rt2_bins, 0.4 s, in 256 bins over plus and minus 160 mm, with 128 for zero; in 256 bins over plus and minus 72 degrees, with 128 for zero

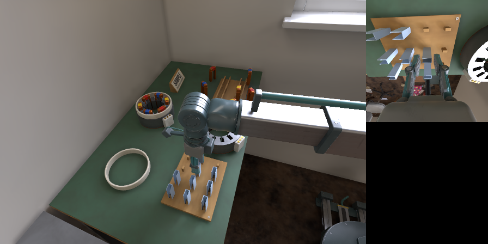R 798 111 77, 0 0 -100, 1 -100 0, 32. Base. Camera 664 434 620, 33 -63 -70, -92 -38 -9

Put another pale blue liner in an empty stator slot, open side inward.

0 128 128 128 128 128 128 216 128 128 128
